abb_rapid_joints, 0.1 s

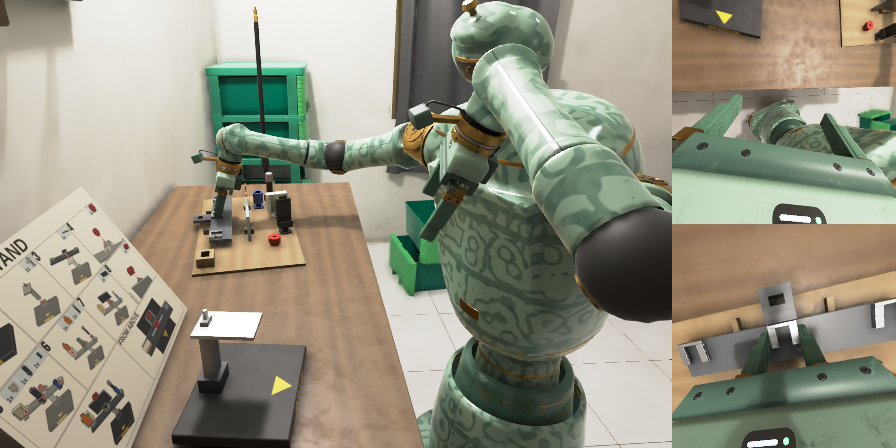R joints 50 66 -14 73 96 -106 -145, 551 -614 825, 28 -8 -96, -20 -98 2, 39. L joints 116 39 -53 141 -106 112 40, 336 84 1047, 21 -38 -90, -55 -81 21, 110. Torso joints 185. Base. Camera 724 627 1302, -36 -84 -39, -92 40 0
T_ROB_R: MoveAbsJ [50.4,65.6,-14.2,73.0,95.5,-105.7,-145.5], vmax, fine, tool0;
T_ROB_R: g_MoveTo 38.7;
T_ROB_L: MoveAbsJ [116.2,39.0,-53.1,140.7,-105.7,111.8,39.7], vmax, fine, tool0;
T_ROB_L: g_MoveTo 110.0;
Set_torso [184.8];
Set_base [0.0,0.0,0.0];

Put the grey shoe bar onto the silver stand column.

T_ROB_R: MoveAbsJ [52.2,66.3,-14.6,73.4,97.2,-108.2,-144.2], vmax, fine, tool0;
T_ROB_R: g_MoveTo 28.5;
T_ROB_L: MoveAbsJ [116.2,39.1,-53.0,140.8,-105.6,111.8,39.8], vmax, fine, tool0;
Set_base [0.1,0.1,0.0];
